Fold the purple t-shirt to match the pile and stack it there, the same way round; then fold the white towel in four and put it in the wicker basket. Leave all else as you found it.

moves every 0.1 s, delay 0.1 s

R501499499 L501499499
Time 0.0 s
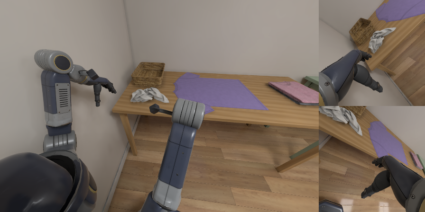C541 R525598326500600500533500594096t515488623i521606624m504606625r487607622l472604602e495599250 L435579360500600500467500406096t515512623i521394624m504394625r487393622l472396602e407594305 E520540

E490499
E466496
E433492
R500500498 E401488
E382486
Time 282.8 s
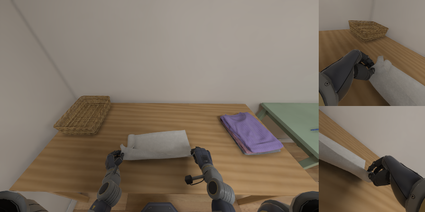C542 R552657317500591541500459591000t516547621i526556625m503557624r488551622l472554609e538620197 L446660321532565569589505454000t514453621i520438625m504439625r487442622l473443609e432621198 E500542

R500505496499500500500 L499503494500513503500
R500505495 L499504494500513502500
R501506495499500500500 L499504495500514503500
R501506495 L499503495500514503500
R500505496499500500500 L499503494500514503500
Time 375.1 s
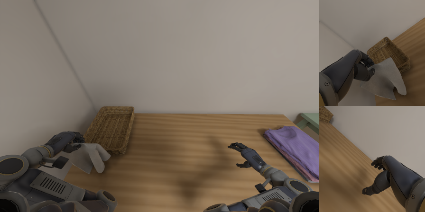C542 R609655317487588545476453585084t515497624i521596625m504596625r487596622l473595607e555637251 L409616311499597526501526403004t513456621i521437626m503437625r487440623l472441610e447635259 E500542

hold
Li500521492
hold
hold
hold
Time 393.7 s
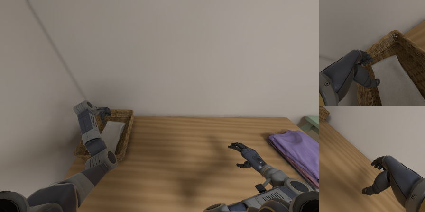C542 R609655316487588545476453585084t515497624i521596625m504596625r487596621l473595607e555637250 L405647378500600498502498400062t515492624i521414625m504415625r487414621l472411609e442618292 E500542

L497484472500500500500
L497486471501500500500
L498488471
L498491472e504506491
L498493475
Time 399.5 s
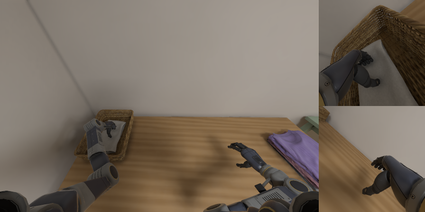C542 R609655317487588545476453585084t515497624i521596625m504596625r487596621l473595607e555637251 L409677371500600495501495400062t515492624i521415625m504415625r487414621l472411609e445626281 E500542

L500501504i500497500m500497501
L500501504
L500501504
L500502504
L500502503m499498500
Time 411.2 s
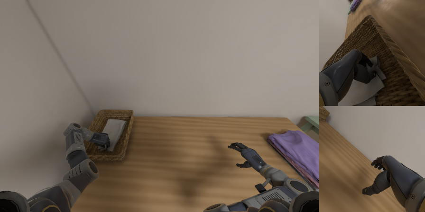C542 R609655317487588545476453585084t515497624i521596625m504596625r487596621l473595607e555637251 L407679342501600509400502495000t514464622i516442623m506457566r490460560l479460554e425621282 E500542

Lt502492498i501507498m500499498l500499498
Lt502492498i501507498m500499498r500499498
Lt503485495i502514495m500499500r500499499
Lt504476490i504523490r499498499
Lt505471487i505527487
Lt505470486i505527486m500500499
Lt505469485i505528485l500499499
Li505528485
L500500499t505469485
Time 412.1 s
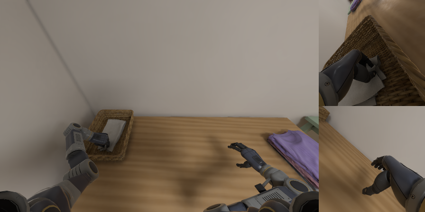C542 R609655317487588545476453585084t515497624i521596625m504596625r487596622l473595607e555637251 L407679342501600509400502495000t514463623i517444623m507455563r490457556l478458551e425621282 E500542

Li505529485
L500501499t505468485
hold
Lt506467484i506530484
L500502500
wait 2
L500497500t506466483r500500499
L500492501
L500489502501500500500i506530483
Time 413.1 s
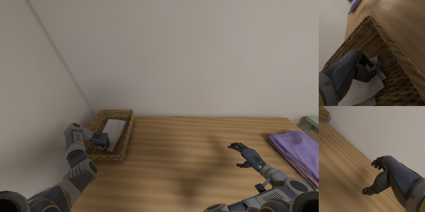C542 R609655317487588545476453585084t515497624i521596625m504596625r487596621l473595607e555637251 L407678342501600509400502495000t513463623i516444624m507455563r490457556l478458551e425621282 E500542

L500486502502500500500i506531483
L500485501502499500500
L500484502
L500484503502499501500
L500484504503499501500
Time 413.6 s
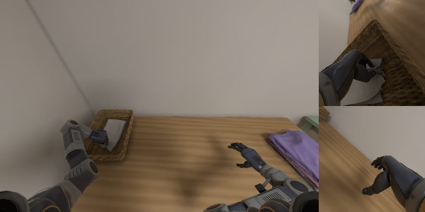C542 R609655316487588545476453585084t515497624i521596625m504596625r487596622l473595607e555637250 L407671344501599511400502494000t512462623i517444625m507455563r490457556l478458551e426621282 E500542

L501485504503499500500
L501484505503499500500
L500484506503499500500
L500484506503499500500
L501484506503499500500
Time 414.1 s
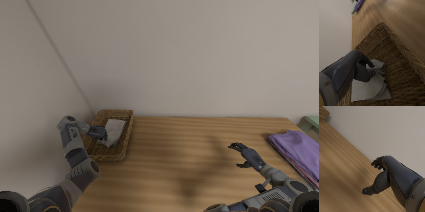C542 R609655316487588545476453585084t515497624i521596625m504596625r487596622l473595607e555637250 L407663347500599517400501492000t512462623i517444625m507455563r490457556l478458551e427621283 E500542

L501484507503499500500
L501486508503499500500
L500487507504499501500
L500487507504499501500
L500488507503499500500
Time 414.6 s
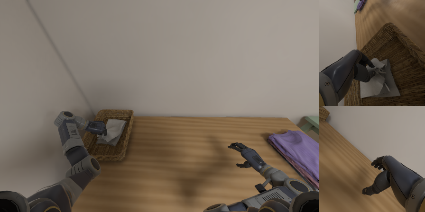C542 R609655316487588545476453585084t515497624i521596625m504596625r487596622l473595607e555637250 L407655352499597522400501490000t512462623i517444625m507455563r490457556l478458551e427620285 E500542

L500489507503499500500
L501490507503499500500
L501490506503499501500
L500491506503499501500i506531482
L500493505503499500500
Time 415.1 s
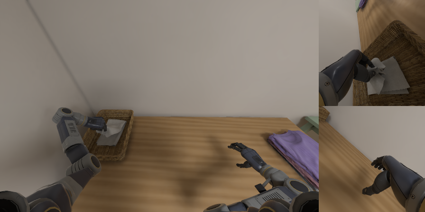C542 R609655316487588545476453585084t515497624i521596625m504596625r487596622l473595607e555637250 L407649356498596528401501488000t512462623i517444625m507455563r490457556l478458551e427618286 E500542

L501494504
L501496502501500500500
hold
hold
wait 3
L500496502501499500500
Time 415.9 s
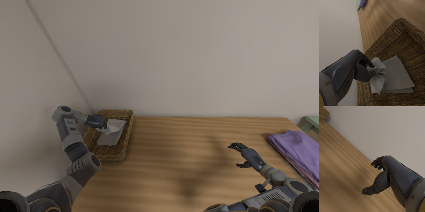C542 R609655316487588545476453585084t515497624i521596625m504596625r487596622l473595607e555637250 L407647358498595530401502488000t511462623i517444624m507455563r490457556l478458551e427618287 E500542

L500493506502498501500
L500491508502498501500
L501491508503497500500
L501491509503497500500
L500490511503497501500
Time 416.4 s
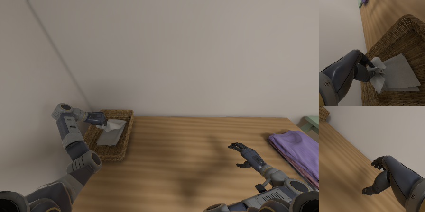C542 R609655316487588545476453585084t515497624i521596625m504596625r487596621l473595607e555637250 L408643363496594534401502483000t511462623i517444624m507455563r490457556l478458551e427617289 E500542

L500489512503497501500
L501489513504496501500
L501489514504496501500t508466483
L501488514504496501500
L501488514504496501500
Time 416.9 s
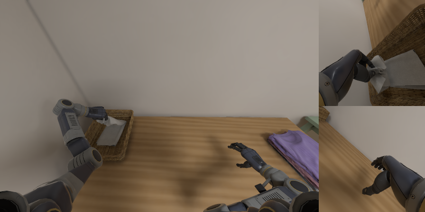C542 R609655316487588545476453585084t515497624i521596625m504596625r487596621l473595607e555637250 L407638371492592539403501477000t511462623i517445624m507455563r490457556l478458551e428614291 E500542

L501488515504496501500
L501488516504496501500
L501488517505496502500
L501489517505497502500
L502490516504497501500
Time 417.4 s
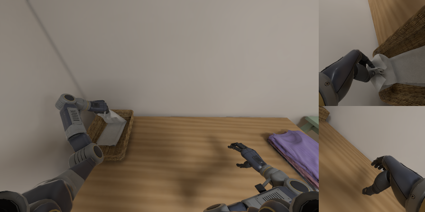C542 R609655316487588545476453585084t515497624i521596625m504596625r487596622l473595607e555637250 L408632380487588545405501470000t510463623i517445624m507455563r490457556l478458551e429611294 E500542

L502491516504496501500
L501492517505496502500
L501493516504497502500
L501494516503497501500
L501495515503497501500
